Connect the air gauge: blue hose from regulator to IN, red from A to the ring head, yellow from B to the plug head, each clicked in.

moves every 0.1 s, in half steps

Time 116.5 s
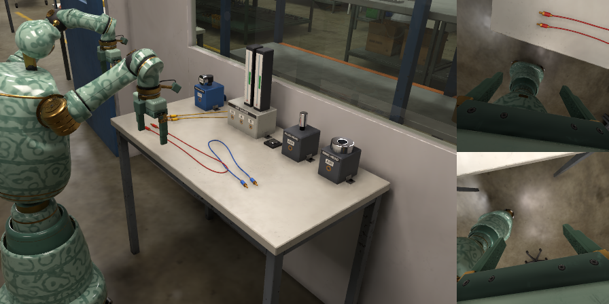C529 R446644541500600500566500425110e428608609 L386647677500600500566500425110e325597716

hold
B501498499
B503494498
R502500499 L502500499 B506488496
B508482494
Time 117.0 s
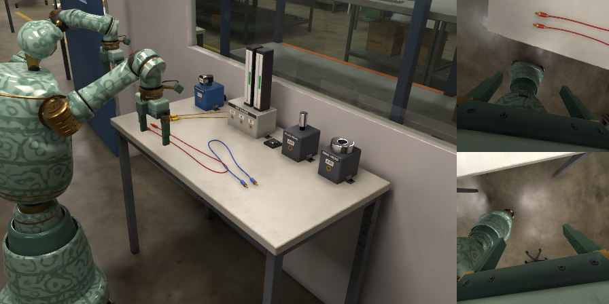C529 R448644540500600500565500424110e431608607 L389647676501600500566500425110e329597715

B511476492
B514470489
B516465487
B518461486
B520457485
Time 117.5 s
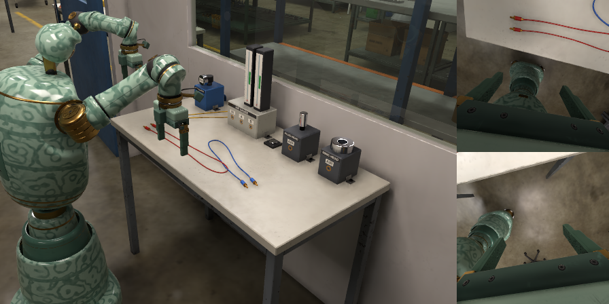C529 R465644524500600500562500421110e448608594 L412647663500600500562500422110e351597706

B522453484
B523451483
B524449482
B524447481
B524445481
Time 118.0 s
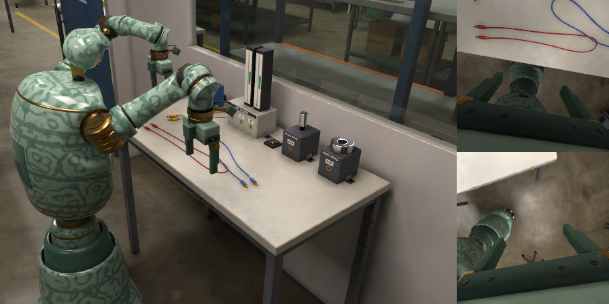C529 R487644500500600500556500417110e475608572 L444647642500600500557500418110e385597690

B525446481
L499498498 B525447481
B524448482
B522450483
B521453484
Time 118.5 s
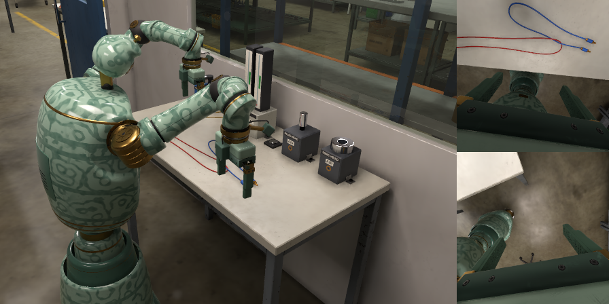C529 R506644477500600500551500414110e501608546 L473647621500600500551500414110e420597671

B520457485
B518461486
B516465488
B514470490
B512476491
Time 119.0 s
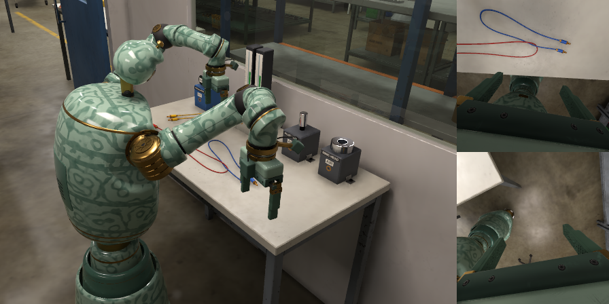C529 R521644456500600500546500411110e518608527 L495647602500600500546500411110e444597656

B509482493
B506488496
B503494498
hold
hold
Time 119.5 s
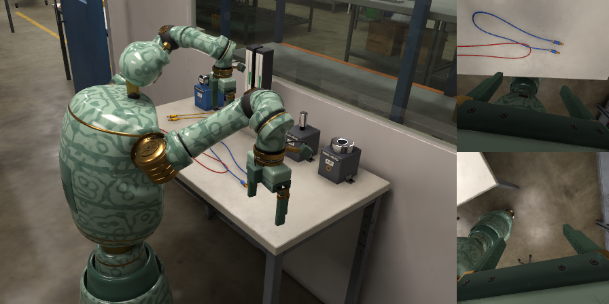C529 R524644452500600500545500411110e523608522 L500647598500600500545500411110e451597651

hold
hold
hold
hold
L507512499500510497460
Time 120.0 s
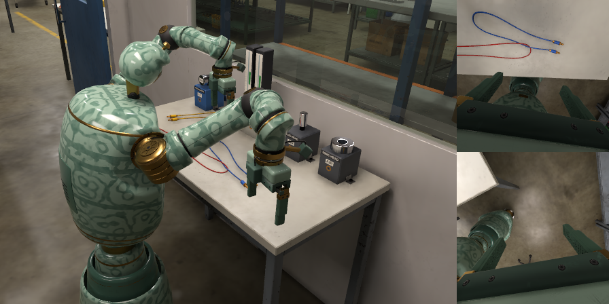C529 R524644452500600500545500411110e523608522 L500647598501600500545500410109e451597651

L519528495503520495460
L528544493504532492460
L534552491501542489464
L537554491502546486500
L537552491502548486500
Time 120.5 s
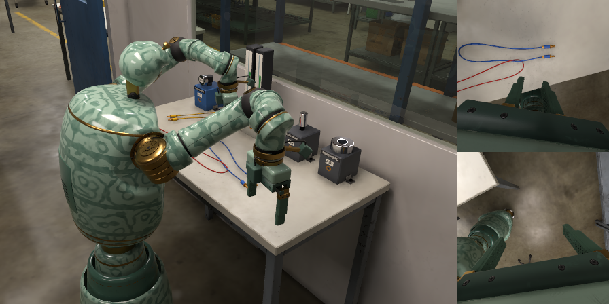C529 R524644452500600500545500411110e523608522 L509660596510599501510500400033e459608653

L534550491500550484500
L534550491499550483500
L534548491497548484500
L531546491496548485500
L530546489494550487500
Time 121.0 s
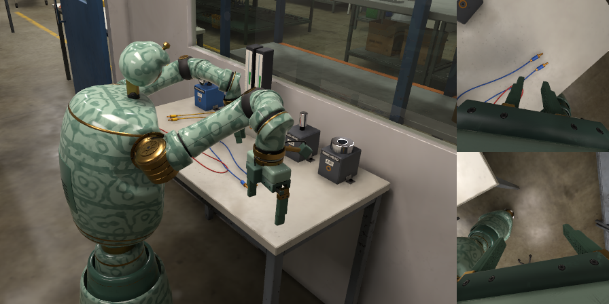C529 R524644452500600500545500411110e523608522 L518674594522597491463500407033e465627657

L531546488494550487500e510590512
L531548488492548486500e508590507
L530550486490548488500
L528552487490548488500
L526556487491548489500
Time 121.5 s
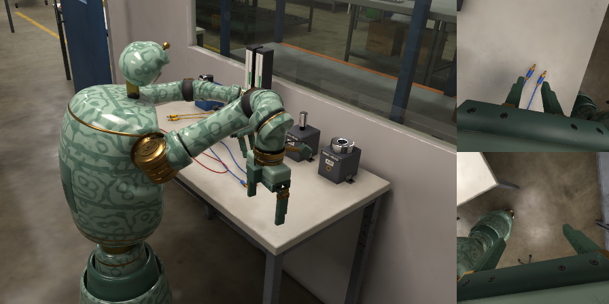C529 R524644452500600500545500411110e523608522 L527688591523593472424500435033e466650658

L521560488490546490500
L515560490489540493500
L506550495493526495500
L500538497497514497500
L499520498
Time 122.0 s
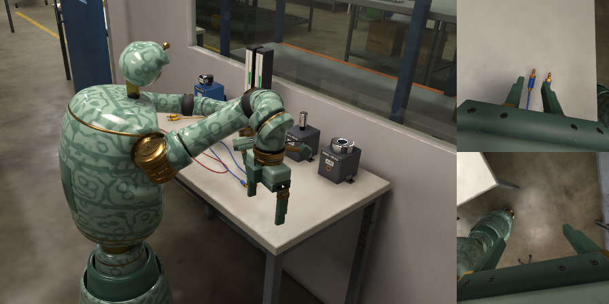C529 R524644452500600500545500411110e523608522 L530702589518590461409500458033e465666656

L498504501499500498500
hold
hold
hold
hold
L499520496500502500496
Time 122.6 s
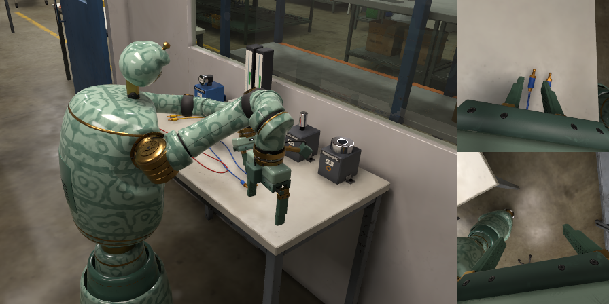C529 R524644452500600500545500411110e523608522 L530702589519590460410500457033e465667656

L502540493
L501544494
L499538496
L499526498
L500516500
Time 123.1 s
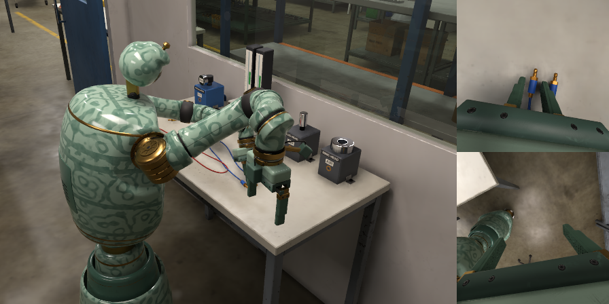C529 R524644452500600500545500411110e523608522 L530713588518590460409500458029e464673654

hold
L497502500
hold
L497502500500500503470
hold
L497502500500500500500
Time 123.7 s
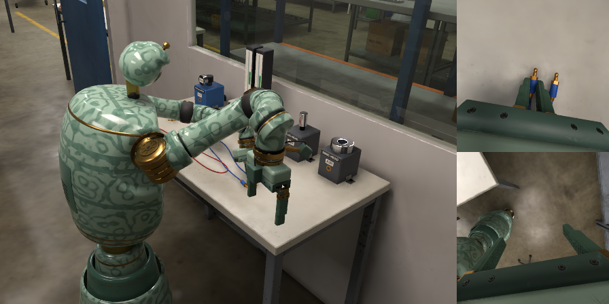C529 R524644452500600500545500411110e523608522 L530713588518590460409499458013e464673654

hold
hold
hold
L499480498
L498456504501498502500
L490430523500490500500
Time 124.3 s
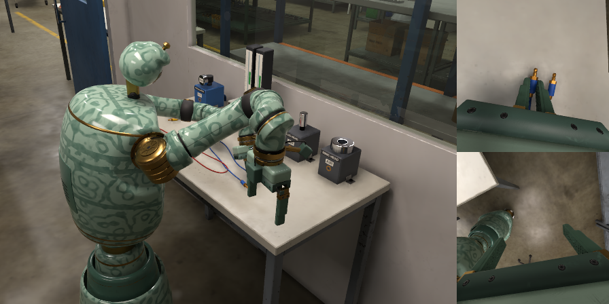C529 R524644452500600500545500411110e523608522 L530709588518590461410500457012e464670655

L480420545500480500500
L464440573498474501500
L453466597498472501500
L449486608500468503500
L447496612501466502500
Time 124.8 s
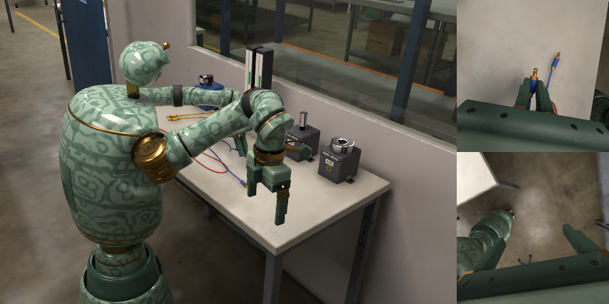C529 R524644452500600500545500411110e523608522 L520695610528590466423500436012e451662674

L447500612501466502500e407500567
L445502611500466503500
L447502612500462503500
L445502614501462502500
L445500614501462502500
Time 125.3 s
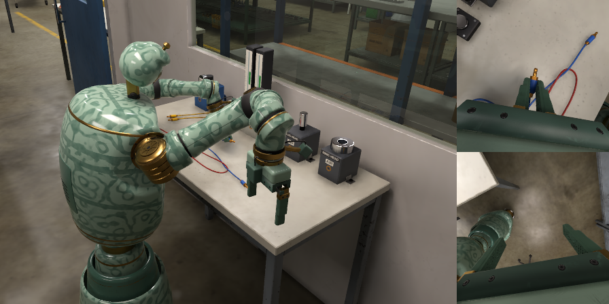C529 R524644452500600500545500411110e523608522 L506696641537590477449500414012e424660690

L445500614500460500500
L445502614500460500500
L445500614501460502500
L445500614501460502500
L447500612501460502500
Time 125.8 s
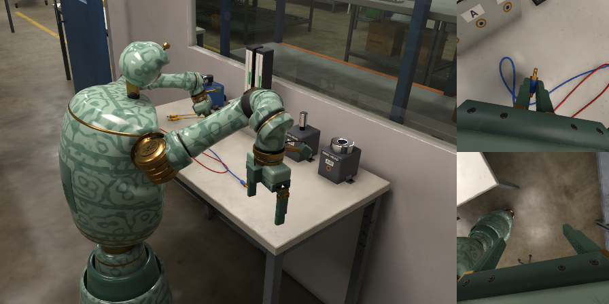C529 R524644452500600500545500411110e523608522 L492696669543590491481499402012e397655694

L447500612501460502500
L444500612500462500500
L444500612500462500500
L444500612501462502500
L444500612503464500500
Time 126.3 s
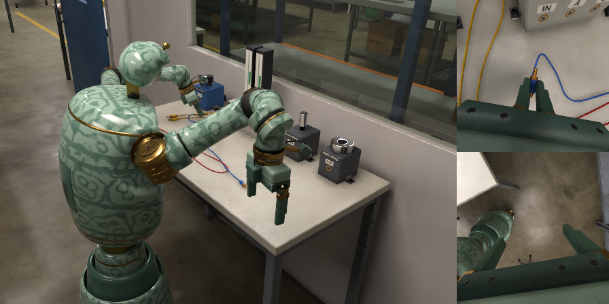C529 R524644452500600500545500411110e523608522 L475696704542590509522499403012e380650692

L444500612503466500500
L444500612501466502500
L447502610500468500500
L459506608502472499500
L472512602503474500500
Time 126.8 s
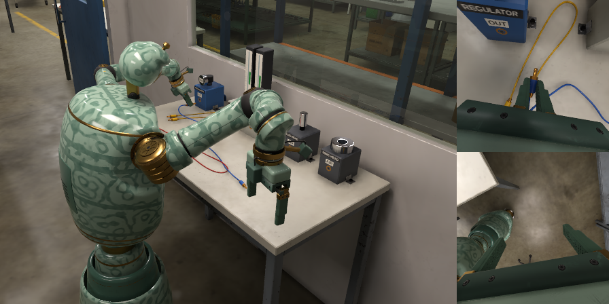C529 R524644452500600500545500411110e523608522 L461697735538590521551499414012e375648690

L494518579501480502500
L513520554501486502500
L522518534
L522514518
L513508507
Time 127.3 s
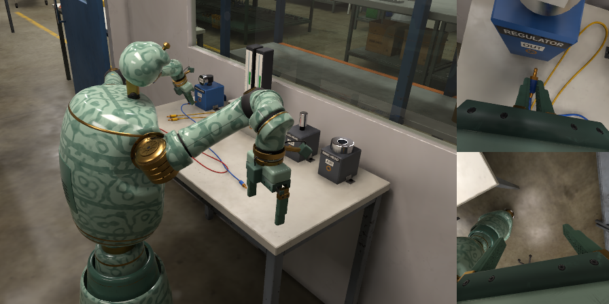C529 R524644452500600500545500411110e523608522 L463702749534590525560499420012e385653693

L506502501502500499500
hold
hold
hold
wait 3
L500496500
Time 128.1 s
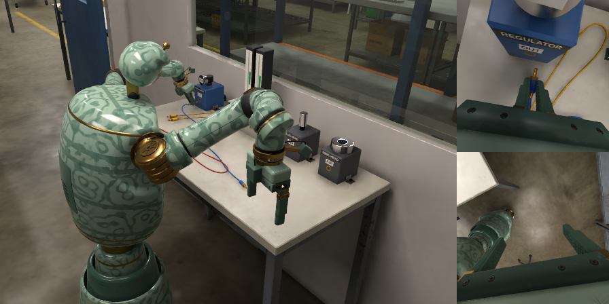C529 R524644452500600500545500411110e523608522 L463702749535590526560499420012e386653693

hold
hold
L499500498
L500500503
L496500511e503494500
L495498517502498499500
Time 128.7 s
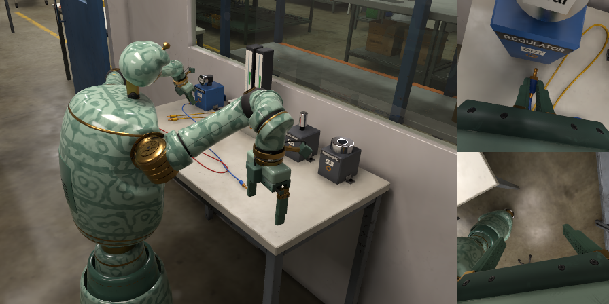C529 R524644452500600500545500411110e523608522 L463702751535590526560499420012e386653693

L497498518
L500498513503500500500
L503498510
L507498512
L515498516
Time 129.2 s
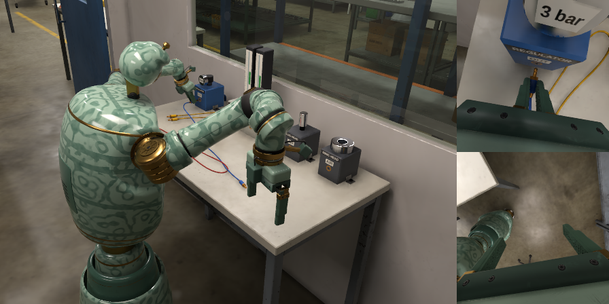C529 R524644452500600500545500411110e523608522 L464702755535590527561500421012e389653693

L522498518
L521498516
L518498513
L521500516
L520500515
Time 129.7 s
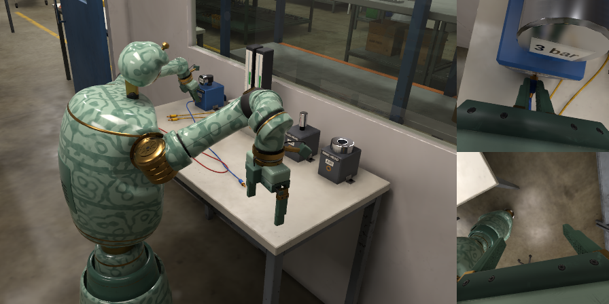C529 R523644451500600500545500411110e523608522 L468702758534590526560500420012e397655694

L521500516
L513500510
L507500505
L501500502
L496500495
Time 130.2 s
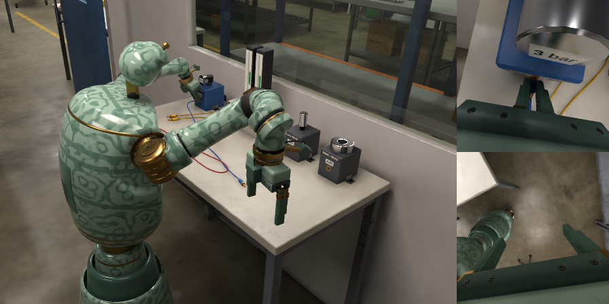C529 R524644452500600500545500411110e523608522 L469702758534590527561501421012e398655694

L495500494
L495500494
hold
hold
L499500496498500501522
L500498497
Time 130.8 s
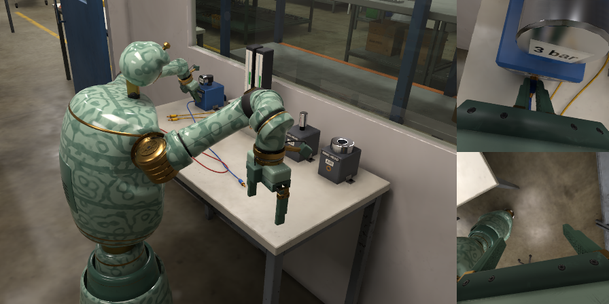C529 R524644452500600500545500411110e523608522 L469702758535589528561501421021e396655694

hold
L499496498
L492484493
L489466483500502500500
L494452454500510500500
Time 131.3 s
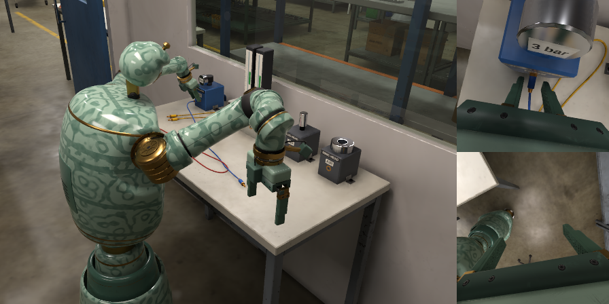C529 R524644452500600500545500411110e523608522 L467698756535590527561501421034e394653694

L501450425500518500500
L515466401498524501500
L529484387496528501500
L537496383496532501500
L538500382498534501500
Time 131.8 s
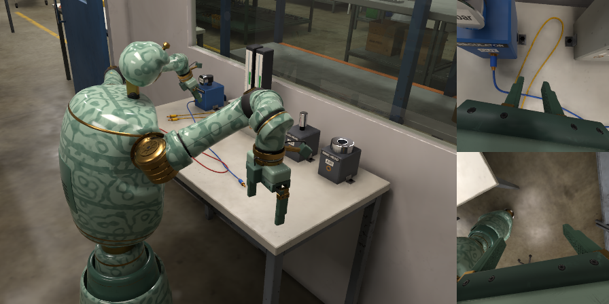C529 R524644452500600500545500411110e523608522 L473691730540590518541501409034e384650693

L540502381498534501500
L540502381497536503500
L540502381497538503500e524504504
L538502382498538501500e529502505
L537500380498540501500
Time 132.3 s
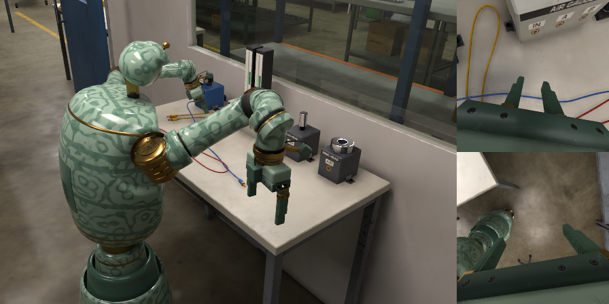C529 R524644452500600500545500411110e523608522 L484691698542591504508501400034e389651693

L537500380497540503500
L538500382497540503500
L537500383498540501500
L537500383498540501500
L535502384498540501500
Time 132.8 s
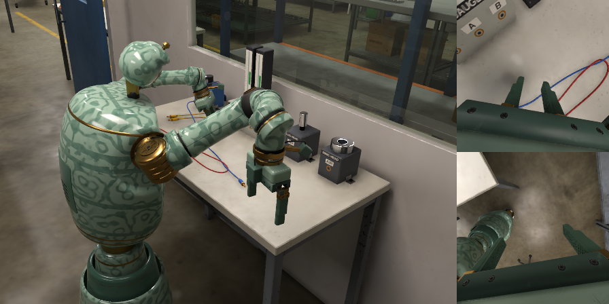C529 R524644452500600500545500411110e523608522 L494692665538592488470500405034e406655694

L535502384500540500500
L535500384500538500500
L534498386500538503500
L534500386500538503500
L535500384500536500500
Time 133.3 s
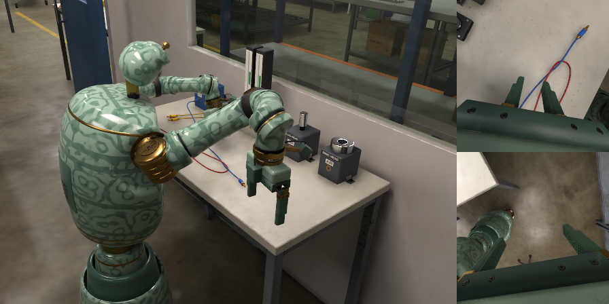C529 R524644452500600500545500411110e523608522 L504692633529592476437499422034e431658687

L534500386500534500500
L535498387500534500500
L535500387500534500500
L533504388500530500500
L533508391499528498500
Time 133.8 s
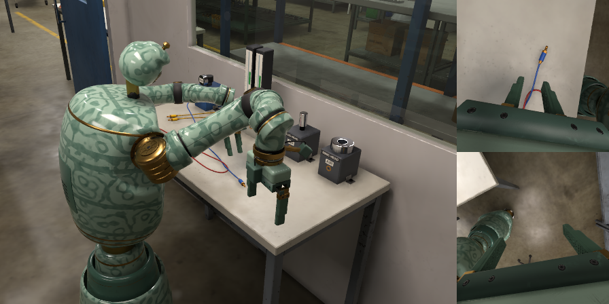C529 R524644452500600500545500411110e523608522 L514693601519593468416499447034e456659670

L528524408500524497500
L520542430502520499500
L513540462499512498500
L504532489499504498500
L500518500
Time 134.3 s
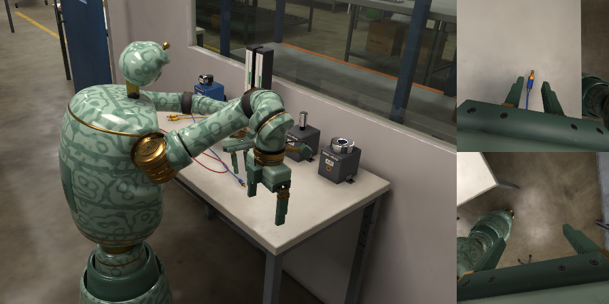C529 R524644452500600500545500411110e523608522 L519702585514593466408499461034e465665657

hold
hold
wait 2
L498500501
L498500501
L497500503
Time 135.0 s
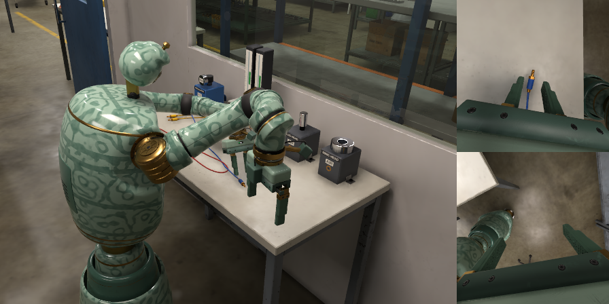C529 R524644452500600500545500411110e523608522 L519703585514593466408500460034e464665657

hold
hold
hold
L501520502
L501538502499502498500
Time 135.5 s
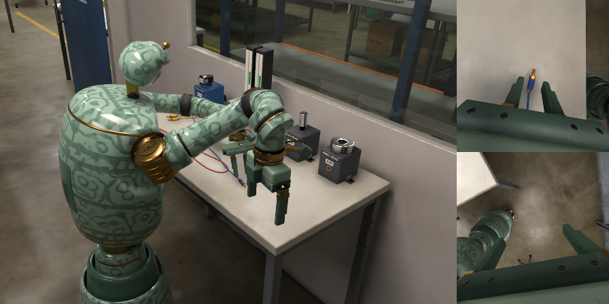C529 R524644452500600500545500411110e523608522 L519706586514593466408500461034e464667657

L500542503
L500536503
L500526500
L499516498
hold
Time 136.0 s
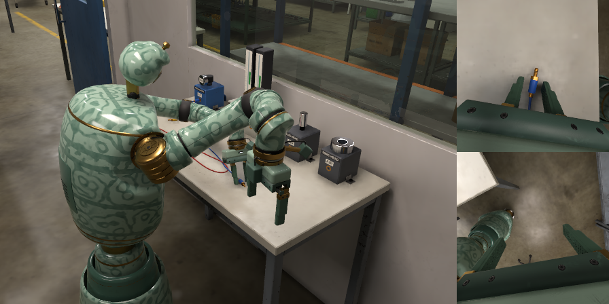C529 R524644452500600500545500411110e523608522 L519713586514593466408500461034e462673657

hold
hold
L500502500500500500466
hold
hold
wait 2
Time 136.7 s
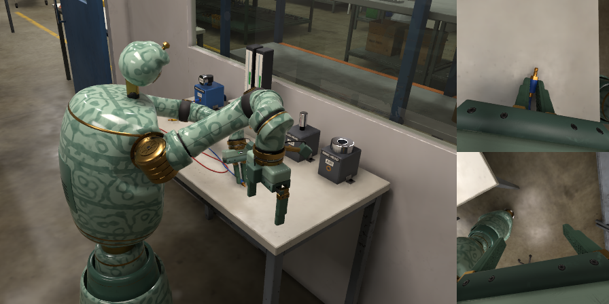C529 R524644452500600500545500411110e523608522 L519713586515593466408500461013e462673657

hold
L499478498
L498454504498496501500
L496430527500482500500
L490422552500466500500e485452545
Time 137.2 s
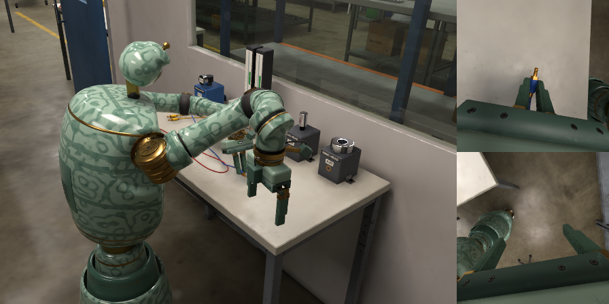C529 R524644452500600500545500411110e523608522 L519702590518593467412500452013e462667660

L483440581498456501500
L476468604500452503500
L474488614501450502500
L472498612500448500500
L474500608500446500500
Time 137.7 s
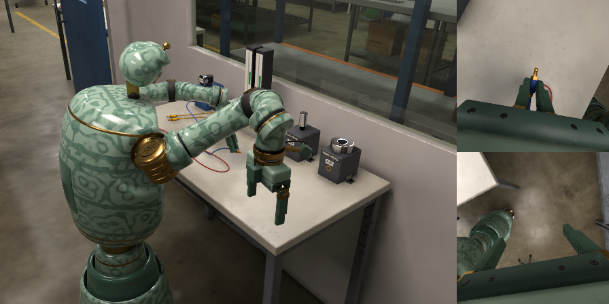C529 R524644452500600500545500411110e523608522 L512696618532592478444500417013e446659679

L476500607501446502500
L476500607501446502500
L476502604501448502500
L475502603500448500500
L473500604500446500500
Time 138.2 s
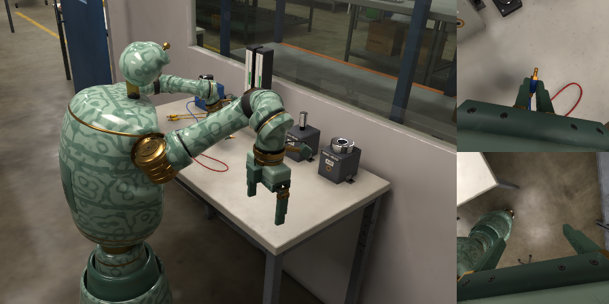C529 R524644452500600500545500411110e523608522 L506696648538592496493499400013e427656689

L473500607501446502500
L473500609501448502500
L471500611500448500500
L472502615502448499500
L479508614503452500500
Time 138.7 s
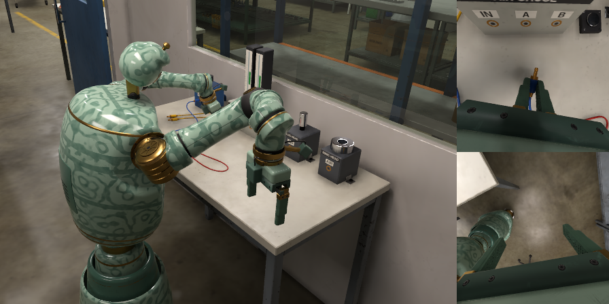C529 R524644452500600500545500411110e523608522 L498697679535592515542499409013e411653693

L491512607501458502500
L508516583500466500500
L518520557502478499500
L522520534503490500500
L521514519
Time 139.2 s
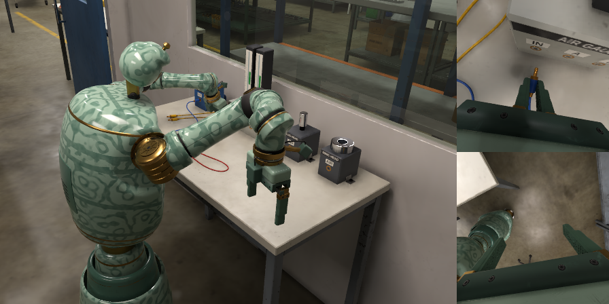C529 R524644452500600500545500411110e523608522 L501702697530593523562500421013e412654693

L513508507
hold
hold
hold
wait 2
L500498497
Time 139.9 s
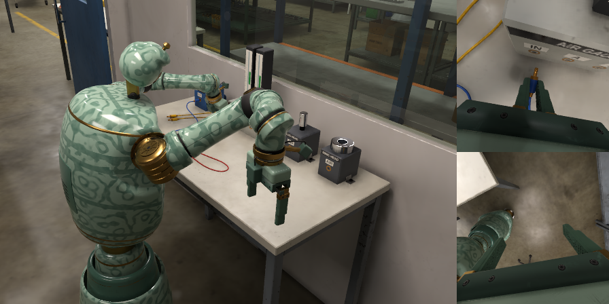C529 R524644452500600500545500411110e523608522 L502703698530592523561500421013e414655693

hold
hold
hold
L500498510500498500500
L502498519
L504498517500498500500
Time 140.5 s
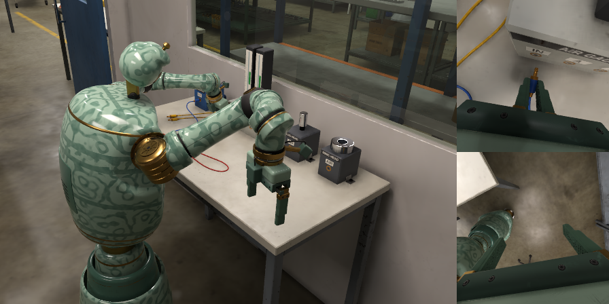C529 R524644452500600500545500411110e523608522 L503702700530593523562500422013e414655693

L505498516
L515496519
L525498521
L523500520
L520498515
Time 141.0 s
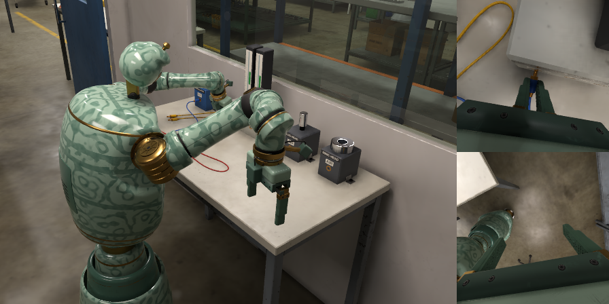C529 R524644452500600500545500411110e523608522 L507702705529593523563500422013e419655692

L520498515
L520498515
L521498516
L517498515
L510498510
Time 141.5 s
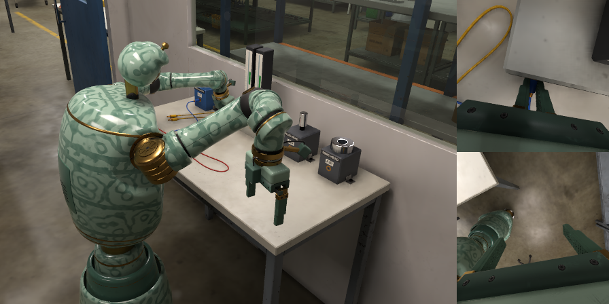C529 R523644451500600500545500411110e523608522 L509702706528593522562500422013e422656691

L504498505
L500498500
L496498495
L495498494
hold
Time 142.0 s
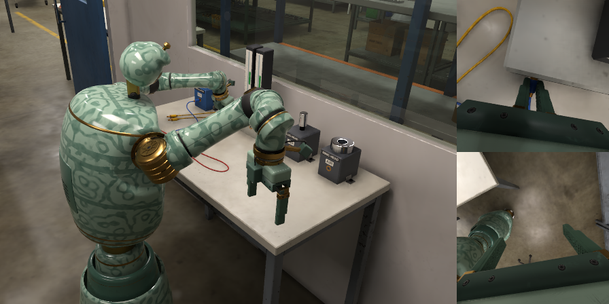C529 R524644452500600500545500411110e523608522 L509702706530592524563500422013e420656691

hold
L497498497500500500521
L502498499
hold
L497494500
